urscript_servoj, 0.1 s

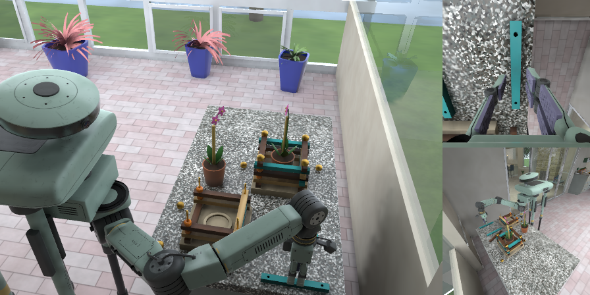R joints 48 106 -78 80 -76 105 37, 782 -62 55, 0 -1 -100, -2 -100 1, 35. Torso joints 610. Base. Camera 688 -748 967, -14 80 -59, 99 17 0
servoj([0.8409, 1.8564, -1.3600, 1.3961, -1.3218, 1.8258, 0.6409])
rq_move(180)
set_torso([0.610])
set_base([0.000, 0.000, 0.0000])

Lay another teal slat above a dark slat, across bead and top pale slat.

servoj([0.8521, 1.8266, -1.3783, 1.4279, -1.3388, 1.7945, 0.6464])
set_base([0.000, 0.000, 0.0002])
